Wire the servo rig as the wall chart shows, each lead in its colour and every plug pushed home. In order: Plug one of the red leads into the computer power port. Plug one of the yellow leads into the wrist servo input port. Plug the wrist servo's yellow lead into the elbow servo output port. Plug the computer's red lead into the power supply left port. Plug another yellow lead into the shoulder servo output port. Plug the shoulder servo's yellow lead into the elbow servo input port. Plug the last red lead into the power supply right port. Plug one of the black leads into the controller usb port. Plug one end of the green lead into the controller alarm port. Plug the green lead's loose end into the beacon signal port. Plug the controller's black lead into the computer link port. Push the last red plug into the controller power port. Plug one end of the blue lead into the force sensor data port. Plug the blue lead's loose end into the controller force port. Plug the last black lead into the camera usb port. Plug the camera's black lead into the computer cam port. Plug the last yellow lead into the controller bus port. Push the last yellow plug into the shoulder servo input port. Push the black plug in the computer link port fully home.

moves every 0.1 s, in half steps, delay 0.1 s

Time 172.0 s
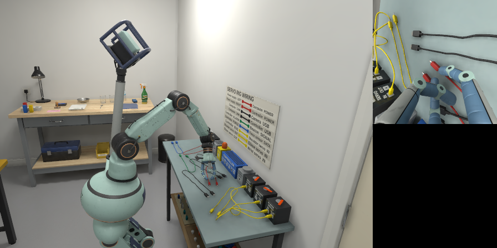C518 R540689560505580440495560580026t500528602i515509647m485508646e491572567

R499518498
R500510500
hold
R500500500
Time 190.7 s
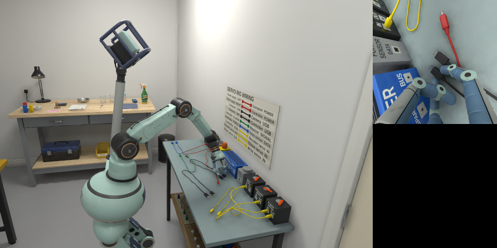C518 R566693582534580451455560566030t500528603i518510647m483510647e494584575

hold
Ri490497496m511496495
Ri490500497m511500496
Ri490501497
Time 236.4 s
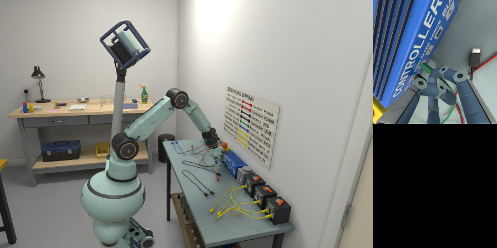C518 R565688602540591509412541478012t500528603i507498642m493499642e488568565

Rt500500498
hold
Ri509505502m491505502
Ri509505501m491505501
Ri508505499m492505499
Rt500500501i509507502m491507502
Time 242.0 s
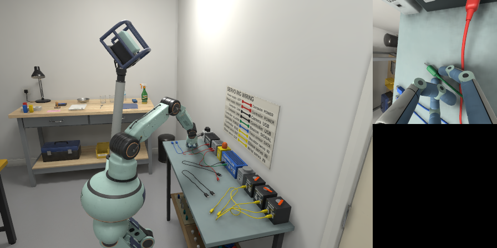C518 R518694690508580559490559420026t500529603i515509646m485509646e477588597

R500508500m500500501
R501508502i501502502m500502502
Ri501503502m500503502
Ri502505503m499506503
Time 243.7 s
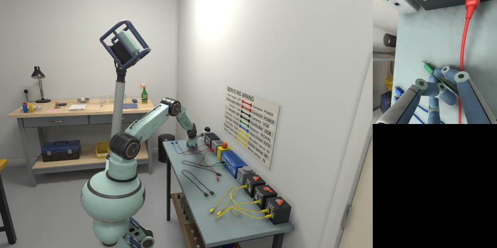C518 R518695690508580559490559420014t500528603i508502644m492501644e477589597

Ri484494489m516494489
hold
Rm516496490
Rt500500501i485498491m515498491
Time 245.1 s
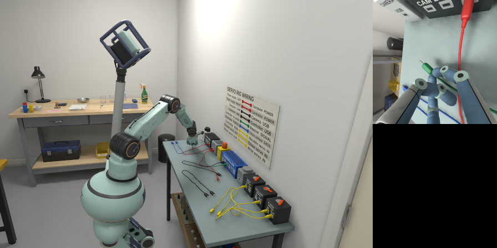C518 R519687688511579561485562423014t500529602i508499642m492498642e476584595

R519426458509532500500
R521442450505532502500
R523460441504534503500
R526476434500534504500
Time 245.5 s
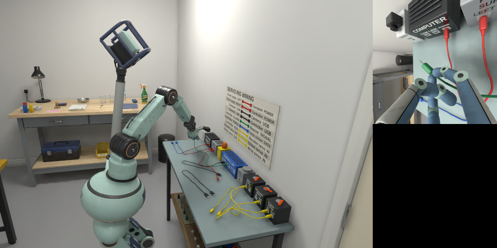C518 R524672678525575562467566433014t500528602i508499642m492498642e472569586

R526488430497534504500
R526498425496534505500
R528504424495532503500
R532508427493532504500
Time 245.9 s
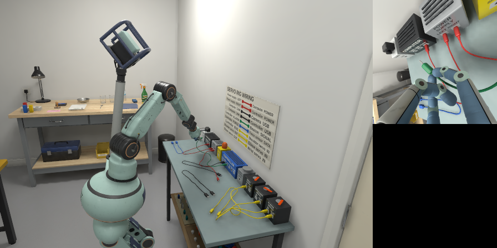C518 R530669662537577552448564443014t500529602i508499642m492498642e471561579

R533514433493534504500
R535518437494534505500
R536524443492532506500
R540530447492534506500
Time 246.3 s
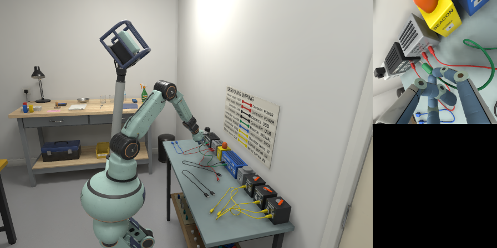C518 R538672647546580539433560456014t500529602i508499642m492498642e471559575

R540534456492532506500
R536536465492530506500
R525534475494526505500
R517532484494522505500
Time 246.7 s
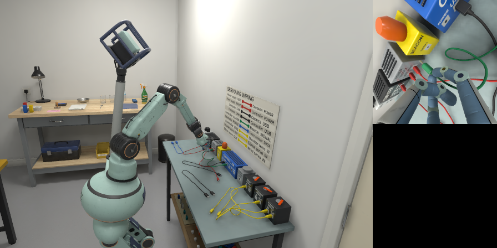C518 R546680638549584523421554470014t500528602i508499642m492498642e476564577

R510526493496518505500
R505520497498512505500
R502512499497506504500
hold
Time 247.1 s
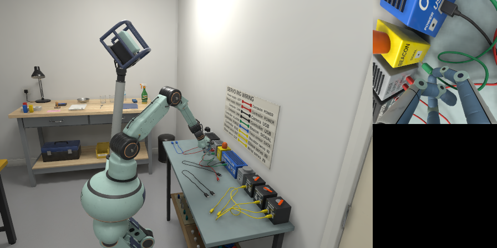C518 R548685636547587515416550478014t500529602i508499642m492498642e478568580

hold
hold
hold
hold
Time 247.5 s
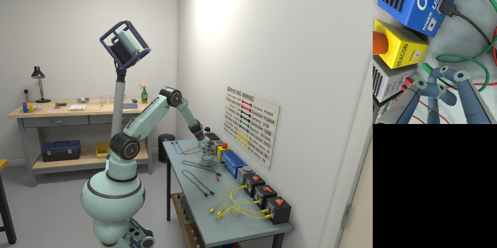C518 R548685636547587514416549478014t500528602i508499642m492498642e478569580

hold
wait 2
R504506500501500497500
R512514501499500494500
R514516502499500494500
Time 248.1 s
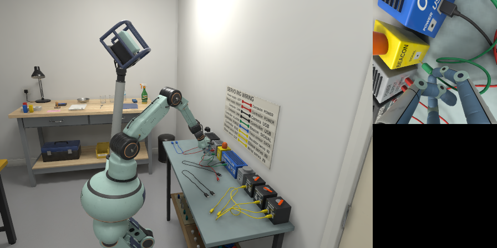C518 R548686636549586514417551478014t500529602i508499642m492498642e479569580

R515514503500500496500
R515506503501500497500
R515502503
R513500502
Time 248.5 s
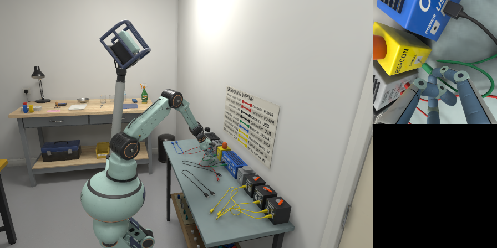C518 R552688637551585514418553477014t500528602i508499642m492498642e480573582

R511500503
hold
hold
hold
R505498502
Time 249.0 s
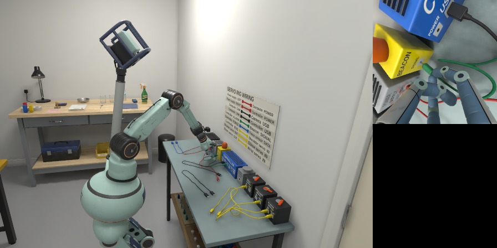C518 R553689637551585514418553477014t500529602i508499642m492499643e481574582

R512498501
R512496501
R511494503
R510494506
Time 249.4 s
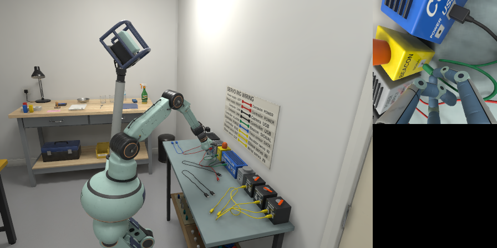C518 R555688637551585514418553477014t500529602i508500643m492500643e482574582

R508500507
R510504506
R513504502
R513502500
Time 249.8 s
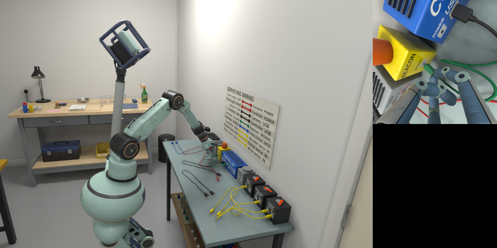C518 R555688638551585514418553477014t500528602i508503643m492502643e482575582

R515498499
hold
R513496502m515492490
R512498505
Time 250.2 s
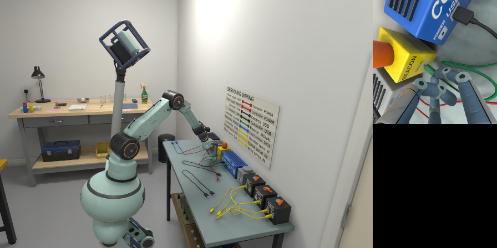C518 R556688637551585514418553477015t500529602i508504643m492504644e482575582

R511500508
R509504504
R510504502
R512504501
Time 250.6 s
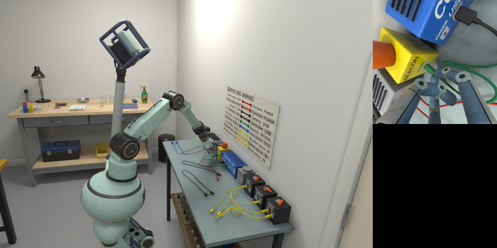C518 R557688638551585514418553477015t500528602i508504643m492503643e482575582

R513500500
hold
R513498502
R513498504
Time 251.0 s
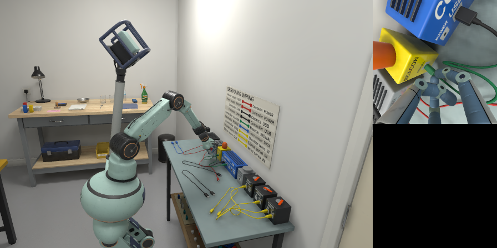C518 R557688638551585514418553477015t500529602i508504643m491504643e483575582

R513500507
R512504505i485491490
R513506502m515490490
R514506502
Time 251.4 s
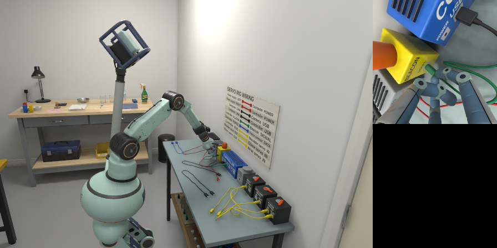C518 R557687638551585514418553477016t500529602i508505643m492505644e483575582

R516502501i485492490m515491490
hold
R514502502
R513502504
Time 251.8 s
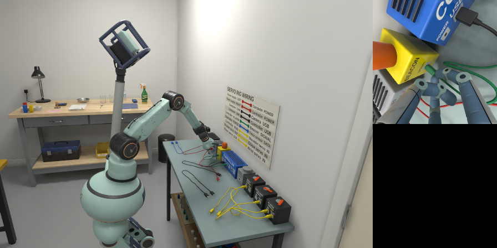C518 R557688638551585514418553477016t500529602i508505643m491505644e483575582

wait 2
R510502502
R505504502
R502504499
R499502498
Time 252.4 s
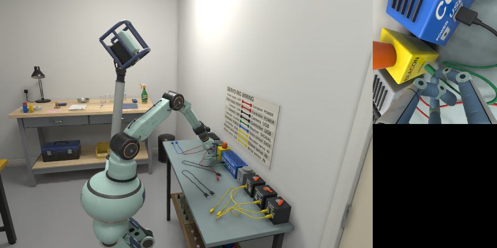C518 R557688638551585514418553477015t500529602i508504643m492504643e483575582

R496502497
R495500498
R495500498t500499498
Ri486498492m515497492
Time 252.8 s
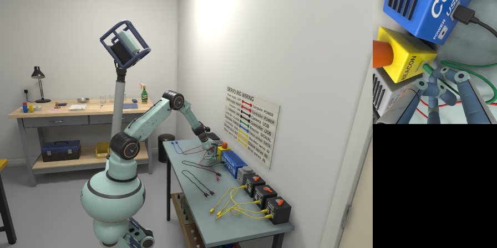C518 R556688638551585514418553477014t500529602i507500642m492500643e482575582

R497498499t500500499
R497498499
Rt500500501
Rt500500502
hold
Ri509505500m492505499
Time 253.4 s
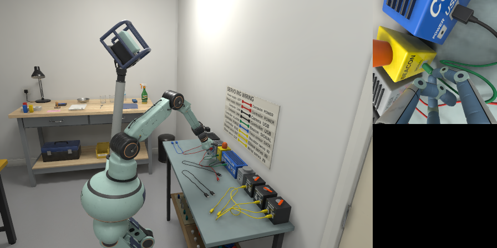C518 R556688638551585514418553477013t500528602i507499642m492498643e482574582

Ri508505499
Rt500500498i508505499m492505499
Ri512508504m489508503
Ri507507505m494507504
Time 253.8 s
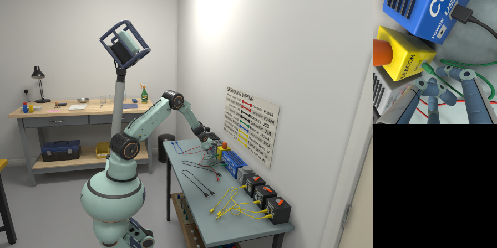C518 R555688637551585514418553477023t500528601i515504641m485503641e482574582

Ri503505505m498505504
Rt500500501i499502503
Ri498501501m502501501
Rt500500501
Rt500500501m501501501
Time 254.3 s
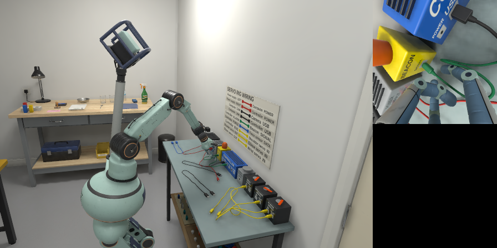C518 R555688637551585514418553477032t500528601i519511647m481510646e482574582

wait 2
R481474494
R465450489
R456444485
R458454484
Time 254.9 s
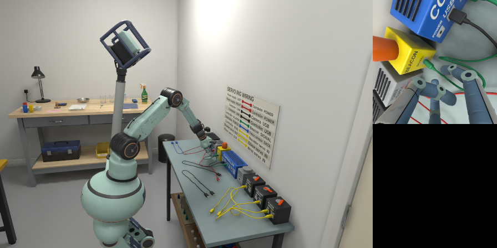C518 R552683636551585515418553478032t500528602i519511647m482511647e479569580

R466464486
R475476491
R486488494
hold
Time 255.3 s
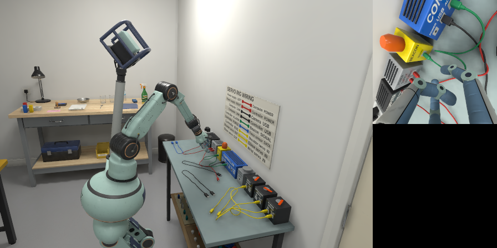C518 R544674633551585514418553478032t500528602i519511647m482511647e473561576

hold
hold
hold
B500502500
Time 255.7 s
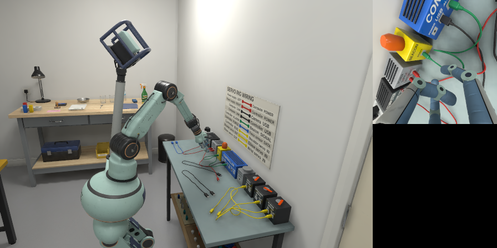C518 R543674633551585514418553477032t500528602i519511647m482511647e472560575

B500505500
B500509500
B500512500
B500516500
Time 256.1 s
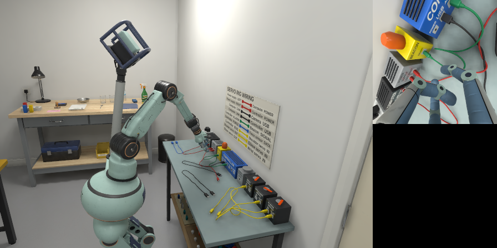C518 R543674635551585514418553478032t500528602i519511647m482511647e472560577

B500519500
B500522500
B500525500
B500527500
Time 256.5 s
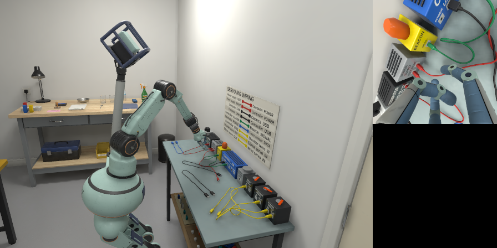C518 R541674643551585514418553478032t500528602i519511647m482511647e470560585

B500529500
B499531501
B499534501
B500535500
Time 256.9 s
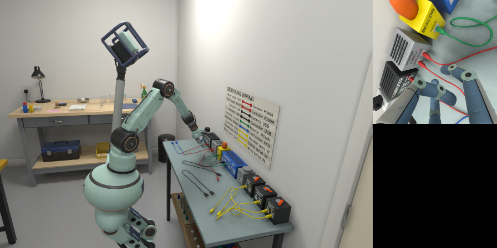C518 R537674655551585514418553477032t500528602i519511647m482511647e466560598

B500537500
B500538500
B500537500
B500537500
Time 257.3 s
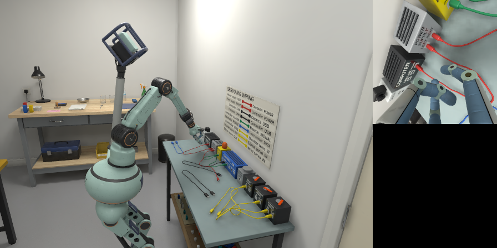C518 R533674671551585514418553477032t500528602i519511647m482511647e462560614

B500538500
B500538500
B500537500
B499536501
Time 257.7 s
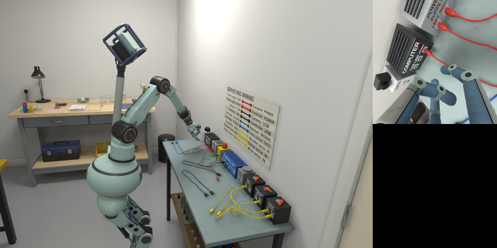C518 R529674688551585514418553477032t500528602i519511647m482511647e458560630

B499534501
B500532500
B500530500
B500528500
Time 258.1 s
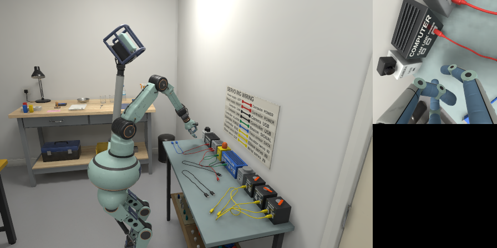C518 R524674702551585514418553477032t500528602i519511647m482511647e454560645

B500526500
B500523500
B500520500
B500517500
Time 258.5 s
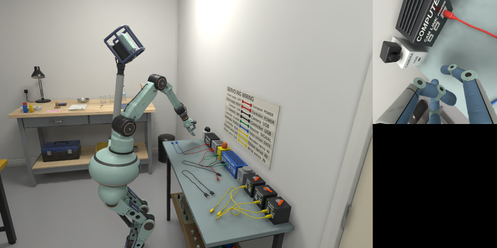C518 R521674714551585514418553477032t500528602i519511647m482511647e451560656

B500513500
B500510500
B500507500
hold
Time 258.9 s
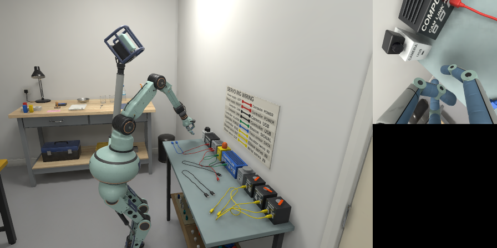C518 R520674720551585514418553477032t500528602i519511647m482511647e449560662

hold
hold
R508502471498506501500
R515504442498514501500
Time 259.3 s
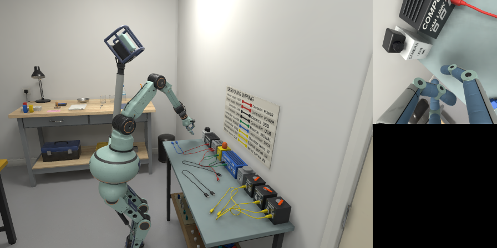C518 R520674720551585514418553477032t500528602i519511647m482511647e449560662

R522504421498518501500
R524506408497522504500
R525506406497524504500
R525504406496524502500
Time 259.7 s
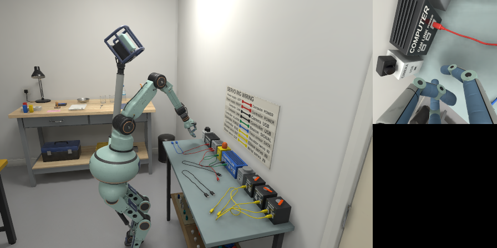C518 R524675704551586506415552488032t500528602i519511647m482511647e451558657

R524504404496524500500
R525502406497524499500
R524502404497524499500
R524500404497524499500
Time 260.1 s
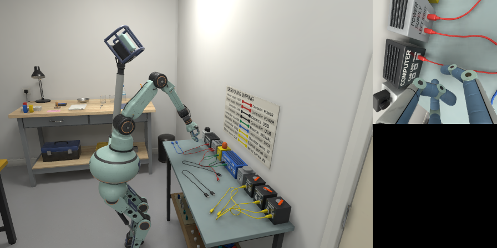C518 R529676682551586496414551502032t500528602i519511647m482511647e453556650

R525500406497524499500
R525500406497526499500
R527500405499526498500
R527500405498526496500
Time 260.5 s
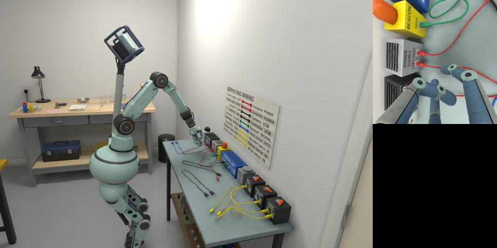C518 R534676661549586485416551518032t500528602i519511647m482511647e455555643

R525500406498526496500
R524500404498526496500
R524502404497526495500
R525504406499526494500
